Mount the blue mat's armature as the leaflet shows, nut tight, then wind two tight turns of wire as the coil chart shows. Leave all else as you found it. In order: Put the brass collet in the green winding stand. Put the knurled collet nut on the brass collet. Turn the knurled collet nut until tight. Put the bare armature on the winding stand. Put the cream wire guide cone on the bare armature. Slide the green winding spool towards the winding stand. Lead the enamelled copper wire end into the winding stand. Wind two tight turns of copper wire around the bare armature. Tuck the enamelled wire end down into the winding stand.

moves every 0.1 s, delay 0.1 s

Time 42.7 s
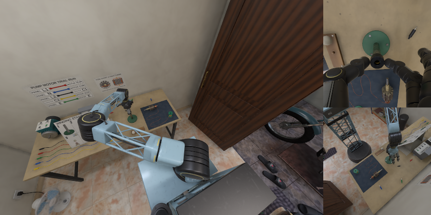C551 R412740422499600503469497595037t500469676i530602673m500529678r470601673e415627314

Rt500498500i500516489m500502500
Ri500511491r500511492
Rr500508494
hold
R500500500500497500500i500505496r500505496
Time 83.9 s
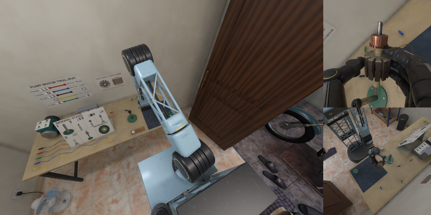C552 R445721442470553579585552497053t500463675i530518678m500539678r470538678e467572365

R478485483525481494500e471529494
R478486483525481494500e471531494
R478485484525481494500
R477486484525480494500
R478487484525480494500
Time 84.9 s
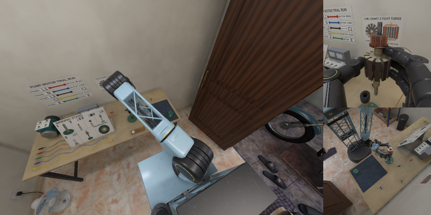C552 R419709424424501565565501576053t500462675i530518678m500539678r470538678e441600355

R485504490
hold
hold
hold
R500498499
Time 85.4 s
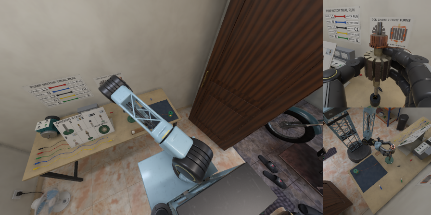C552 R414711420424500565565500576053t500462675i530518678m500539678r470538678e440601353

hold
hold
R501497499
hold
hold
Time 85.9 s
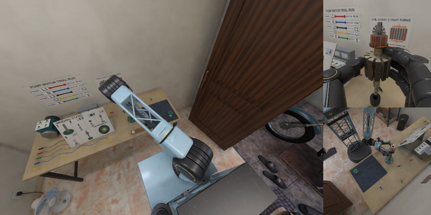C552 R414710420424500565565500576053t500462675i530518678m500539678r470538678e440600353

hold
hold
hold
hold
hold
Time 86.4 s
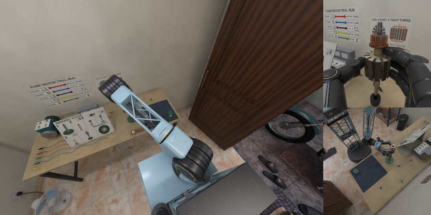C552 R414710420424500565565500576053t500462675i530518678m500539678r470538678e440600353

hold
hold
hold
hold
hold
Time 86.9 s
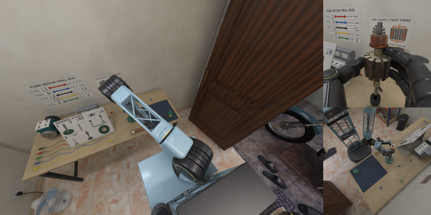C552 R414710420424500565565500576053t500462675i530518678m500539678r470538678e440600353

hold
hold
hold
R499502501
R498506501499500500500
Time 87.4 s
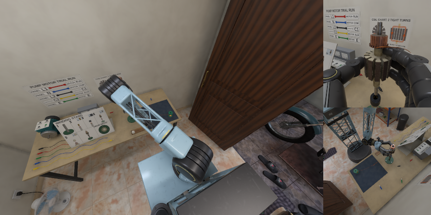C552 R414711420424500565565500576053t500462675i530518678m500539678r470538678e440601353

R499507501
R500505500
R501502500
hold
R500498500
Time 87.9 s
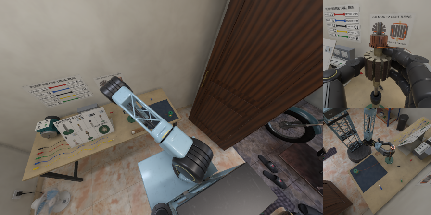C552 R413714420424501565565501576053t500462675i530518678m500539678r470538678e440603354

R500498499
hold
hold
R500499500
R500501500
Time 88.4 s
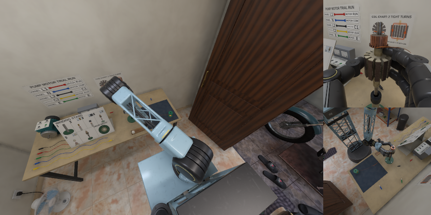C552 R413714420424501565565501576053t500462675i530518678m500539678r470538678e440603354

R501503500
R501504499
R500504499
R500504500e497507498
R500504500e497507498
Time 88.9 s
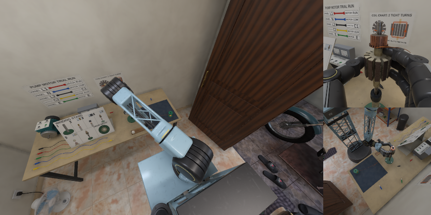C552 R413717420424501565565501576053t500462675i530518678m500539678r470538678e439606355

R500503499
R501503500
R501504500
R500504500
R500503500
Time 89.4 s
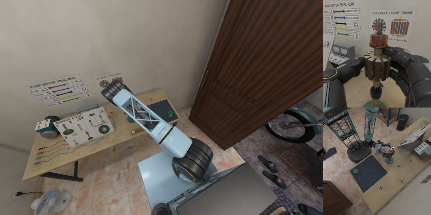C552 R413720420424501565565501576053t500462675i530518678m500539678r470538678e439609355

R500503499
R500503499
R500504500
R500504500
R500503500
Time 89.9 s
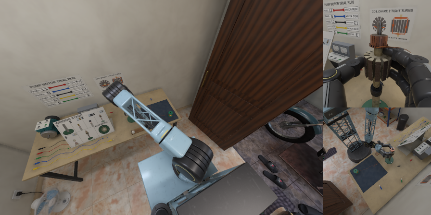C552 R413723420424501565565501576053t500462675i530518678m500539678r470538678e439612356

R500503499
R500504499
R500505500
R500499500500500500500
hold
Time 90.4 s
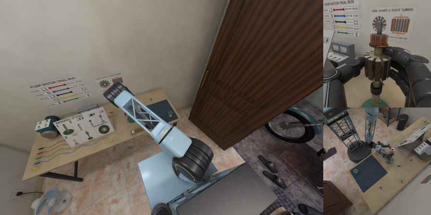C551 R413724421424500565565501576053t500462675i530518678m500539678r470538678e439613357

R500499500
hold
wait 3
R500500500t500526492i500488496r500488498
Rt500523494i500490497m500487498r500492499
Rt500503504i500517505m500502503r500511503
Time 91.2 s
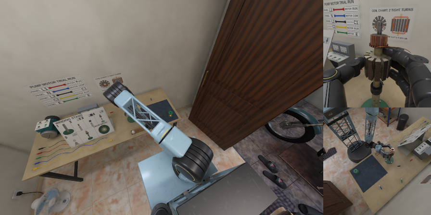C551 R413724420424500565565501576053t500462675i530518678m500539678r470539678e439613356

Rt500476508i500565502m500526505r500549500
Rt500450503i500594486m500546501r500571489
Rt500449498i500582481r500565483
Ri500551476r500538483
Rt500481494i500522485m500513496r500517489
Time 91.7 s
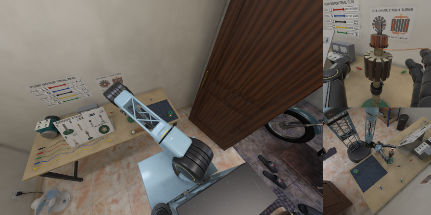C552 R413724420424500565565501576144t500417679i530613667m500584680r470612667e439613356

Ri500512490r500508493
Rt500496499r500505495
Rt500497499r500505496
R507500494t500502499m500496500r500508493
R519500484t500506499m500492500
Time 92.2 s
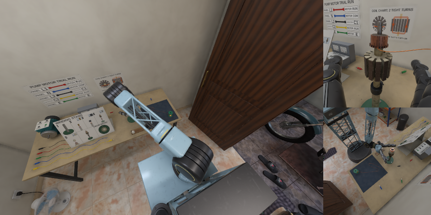C552 R414724419424500565565501576152t500409676i530624657m500590678r470619662e439613357

R527501475t500509499m500490500e500506501
R528503471t500510500m500490500e498510500
R523509466496499495500t500510500m500490500e494504493
R518516460490497485500t500509500m500489500e489484483
R514521453486496477500t500507500m500489500e485471472
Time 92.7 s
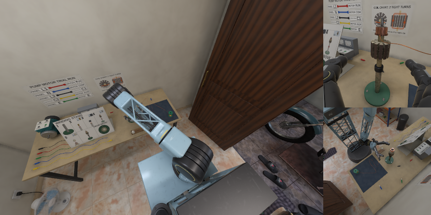C552 R427728403424513563564499577127t500423676i530624657m500573678r470621660e437612353

R511525449484495474500t500506500m500489500e483466465
R509528448483495473500t500506500m500488500e484464462
R509529448483496472500t500507500m500488500e487462461
R507530452484496474500t500508500m500488500e489467464
R503531462486497478500t500509500m500489500e491477470
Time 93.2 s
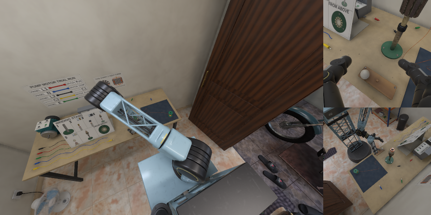C551 R433744376437562547555494583101t500431676i530624657m500556678r470621660e429596335

R497533478490498484500t500509500m500489500e493494482
R491534495494499492500t500509500m500488500e493513494
R491527503t500509499m500488500e495518502
R495513503t500510500m500495500
R499502501500500499500t500510500m500495500
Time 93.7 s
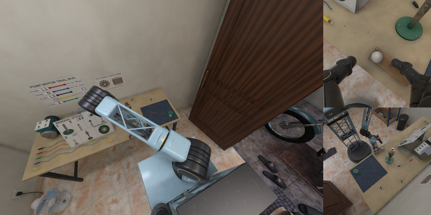C552 R431759371446574539553494585074t500443676i530624657m500540678r470621660e426601331

Rt500509500m500496500
Rt500510500
Rt500511500
Rt500503499m500495499
R501500501t500512498i500495504m500480495r500501499
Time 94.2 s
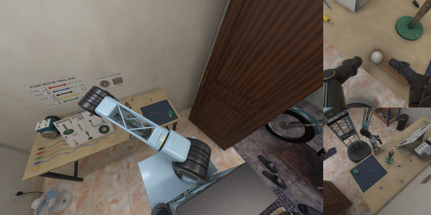C551 R430759371446575539553493585057t500456676i530624657m500536678r470621660e426600331

Rt500502500i500501500m500501500r500504497
Rt500504500m500505501
hold
hold
hold
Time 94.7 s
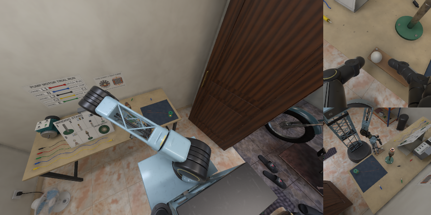C551 R431759371446575539553493585052t500460676i530625657m500536678r470624657e426600332

hold
hold
hold
hold
hold
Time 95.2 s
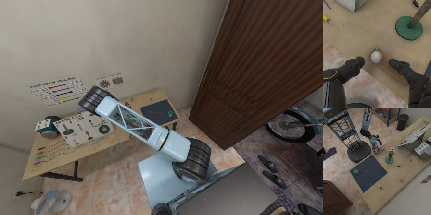C551 R431759371446575539553493585052t500461676i530625657m500536678r470625657e426600332

hold
hold
hold
hold
hold
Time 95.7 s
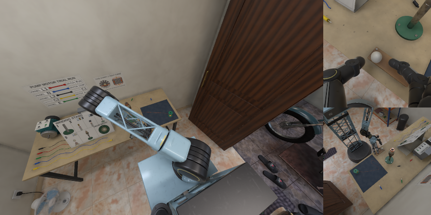C551 R431759371446575539553493585052t500461676i530625657m500536678r470625657e426600332

hold
hold
hold
hold
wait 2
R496509504m500499500
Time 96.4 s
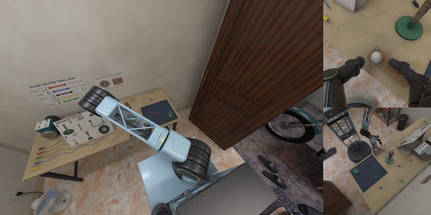C551 R431759371446575539553493585052t500461676i530625657m500536678r470625657e426600332

R492517507
R492520508t500505499i500498502m500492498r500498502
R492518507t500501500i500499500m500499500r500500501e496517503
R493515506t500502500m500497500e496515501
R494512505t500508499i500496503m500489498r500497502e497511500
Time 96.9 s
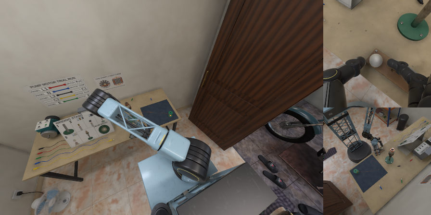C552 R427769374446575539553494585046t500463675i530623658m500533677r470625657e425610334

R497508503t500500501i500502499m500501500r500500499
Rt500500501i500501499r500503497
Ri500502498m500508502r500503497
hold
Rt500502500m500500501r500504496
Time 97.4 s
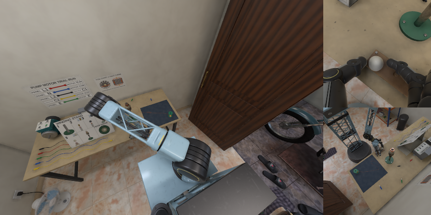C551 R425771376446575539553494585045t500464676i530621660m500533678r470620661e424612334

Rt500505500m500496501
Rm500495500
Rt500506500m500495500
Rt500506500m500494500
Rt500506500m500494500
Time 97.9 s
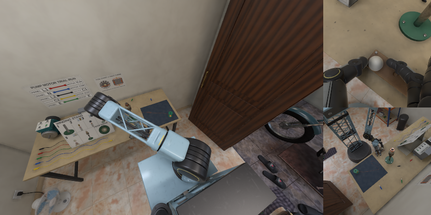C551 R425771376446575540553493585039t500468676i530619662m500530678r470619662e424612334

Rt500506500m500494500
Rt500506500m500494500
Rt500502499m500498499
Rt500504499i500504496m500493498r500504496
Rt500506498i500501499m500489496r500501499
Rt500508497i500496503m500486495r500496503
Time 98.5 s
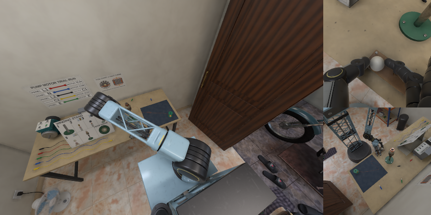C551 R425771376446575539553494585030t500472676i530619662m500526678r470619662e424612334

Ri500494505m500488496r500494504
Rt500509497i500494504r500494504
Ri500496503m500488497r500497502
Rr500499501
Rt500508498i500495503
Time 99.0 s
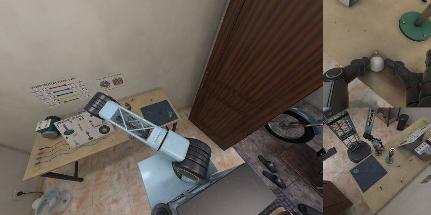C551 R425771376446575539553493585029t500473676i530610669m500525678r470608670e424612334

Ri500498501
hold
R501499500i500497501r500499501
R501489500i500495503
R500475501
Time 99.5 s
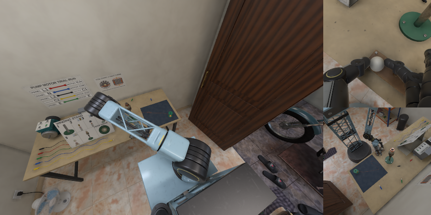C551 R426771376446575539553493585029t500473676i530606671m500525678r470608670e425610334

R499458504t500507498i500494503m500490497e508458494
R500447507t500505499i500497501m500493498r500501499e513446493
R499443509t500504499i500501499m500494498r500503498e515441488
R499443511t500505499i500501499m500492498e517443484
R498444510t500507498i500499500m500491497r500499500e521443485
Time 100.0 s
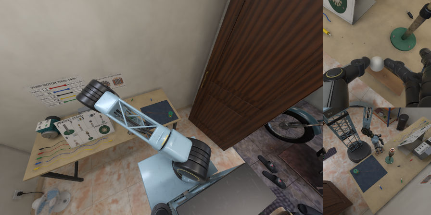C552 R425746379446575539553494585029t500472676i530601673m500525678r470609669e431582329

R499443510i500496502m500489497r500499500e528442489
R500444512t500508498i500496502m500488497r500499501e532443490
R499446514t500507498i500496502m500489497r500495503e536446491
R498451519t500506498m500491497r500493504e537453494
R498456523i500499500m500492498r500497501e536460497
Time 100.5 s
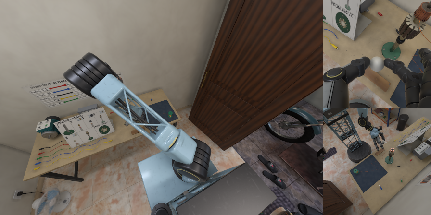C551 R425716385446575540553493585029t500473676i530597675m500525678r470607671e449553324

R498463527t500505499i500503498m500493498r500499500e533469502
R498468531t500504499i500507497m500494498e529477506
R497475535i500508496r500501499
R496480538i500507497r500502499
R496483540i500504497
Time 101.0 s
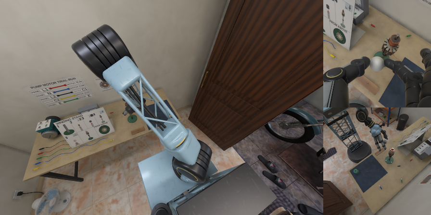C551 R423699402446575539553493584029t500472676i530603672m500525678r470604672e464541328

R497484540e517497517
R498488529i500502499r500501499
R499494513
hold
R500500499
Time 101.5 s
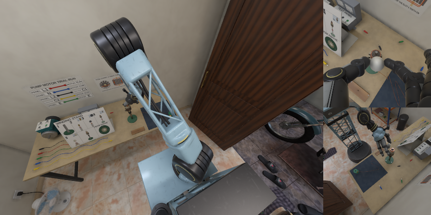C552 R421693416446575539553494585029t500472676i530607670m500525678r470606670e470540333

hold
hold
hold
hold
R500501499
hold
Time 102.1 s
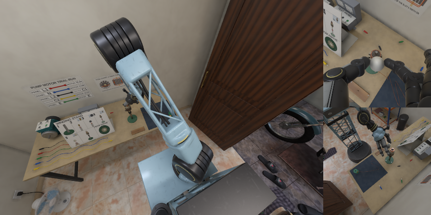C552 R421693415446575539553493585029t500472676i530607670m500525678r470606670e469541333

hold
R500500501
R495501505
R489503508
R485504509
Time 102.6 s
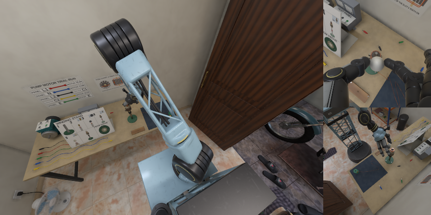C551 R419694417446575539553493585029t500472676i530607670m500525678r470606670e468542334

R485504509
R488503508
R491505506
R494507504e491508502
R498507502
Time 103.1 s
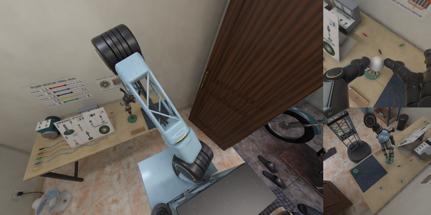C552 R413697421446575539553494585029t500472676i530607670m500525678r470606670e465546337

R500504500
hold
hold
R500500500
hold
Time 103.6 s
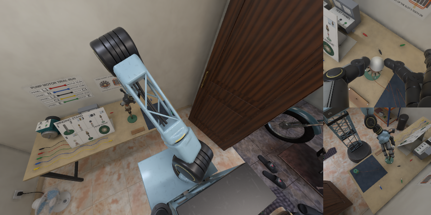C551 R413698421446575539553493585029t500472676i530607670m500525678r470606670e464547337

R500502500
R500504500
R500506500
R500505500
R501505500
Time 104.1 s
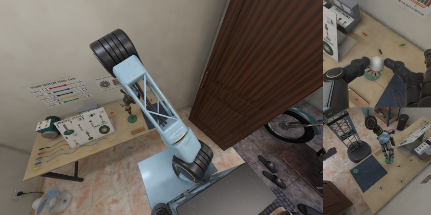C552 R413700421446575539553493585029t500472676i530607670m500525678r470606670e463549338

R501505500
R500505500
R500505500
R500505500
R500505500
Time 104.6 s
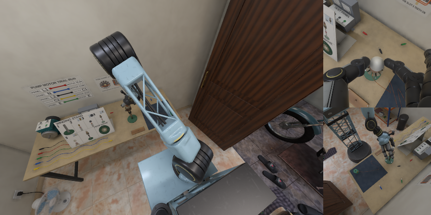C551 R413703421446575539553494585029t500472676i530607670m500525678r470606670e461551339

R500505500
R501505500
R501503500
hold
R500500500t500505499i500499500m500493498
Ri500498501r500498501
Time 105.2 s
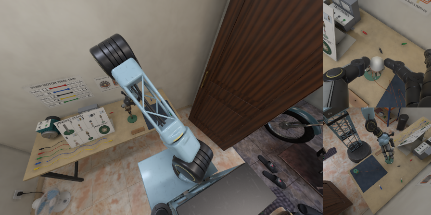C551 R413705421446575539553493585029t500473676i530606671m500525678r470606670e460552339

Ri500498501
Ri500498501r500498502
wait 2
Rt500502499m500496499r500499500
Rt500499500i500501499m500499500r500500499
Rm500501500
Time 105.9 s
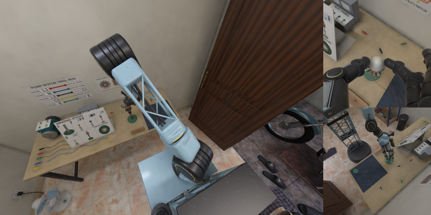C551 R413705421446575539553494585030t500472676i530604672m500526678r470604672e460552339

Rt500499500
Rt500499500i500501500m500501500
Rm500501500
Rt500495500i500501500m500505500r500502499
Rt500492500i500510494m500508500r500510494
Rt500489500i500514490m500511500r500513492
Rt500488500i500514489m500512500r500513491
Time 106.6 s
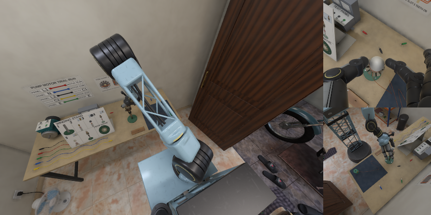C552 R413705421446575539553493585043t500466676i530610668m500532678r470610668e460552339

R502497499t500500499i500510492m500500499r500511492
R507487495t500499500i500507494m500499500r500508494
R515479492t500498500m500501500
R528484492501503501500t500493500i500502498m500507500r500502498
R540497495501506501500t500491500m500509500e505493495
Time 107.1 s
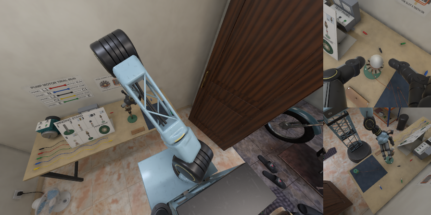C551 R418699419446574540554493584054t500460676i530623658m500538678r470623658e465546337

R551511497501508502500e498504503
R559518499501510503500t500496500e496511512
R564521500502511503500e496516518
R563522500502511502500e497520522
R562522500502511502500e499523526
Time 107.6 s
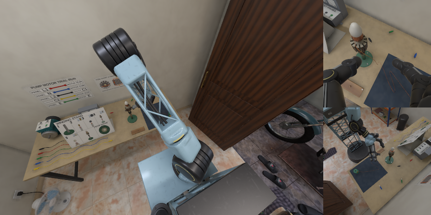C552 R447706418451571551567494574069t500453676i530624657m500545678r470624657e464551343

R562521500502511503500e502525530
R563522499502511503500e505528534
R563522499502511502500e508530536
R563522499502511502500e512532538
R562522500501511503500e516535539
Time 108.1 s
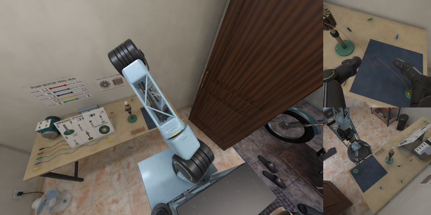C551 R481717419459567562581495558069t500453676i530624657m500545678r470624657e468567361

R563522499501511503500e520536539
R562521499502511503500e525537539
R562521499502511503500e531538539
R561522500502511502500e532538536
R554524501502510502500e531539532
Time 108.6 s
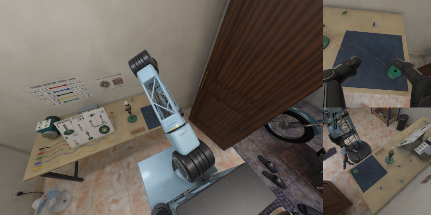C551 R515729419470564571591499540069t500453676i530624657m500545678r470624657e482587382

R542526501502509502500e526538526
R526531503501506501500e518537520
R512535506e508538514
R503537508e502538510
R499534507e503532508
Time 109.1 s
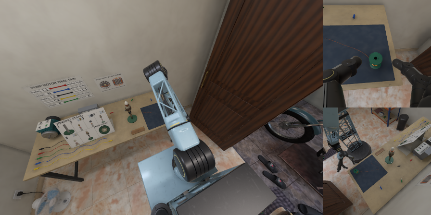C551 R531745421476561575595500531069t500453676i530624657m500545678r470624657e491607393

R498520503e502519504
R500506501e500505501
Re498500499
hold
R499502501t500502500m500498500
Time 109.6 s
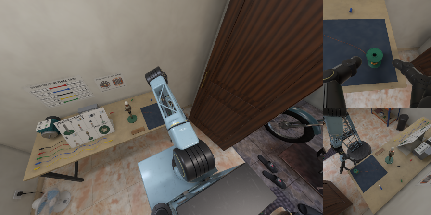C551 R531752423476561575595500531069t500453676i530624657m500545678r470624657e491612394

R497510505t500501500
R495519510t500507500i500497503m500490499r500497503
R493522513t500502500i500501500m500499500r500501500e499517502
R494521513t500504499i500500501m500495499r500499500e497517501
R495518511t500500499i500501499m500502500r500501499e496515500
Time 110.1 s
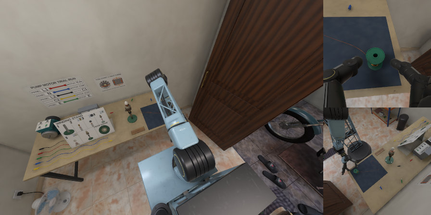C552 R528761427476561575595500531061t500456676i530624658m500540678r470624658e490619394

R495516510t500499500r500502498
R496513510t500499501i500501499
R497510509i500504496
R498505506
Ri500503497
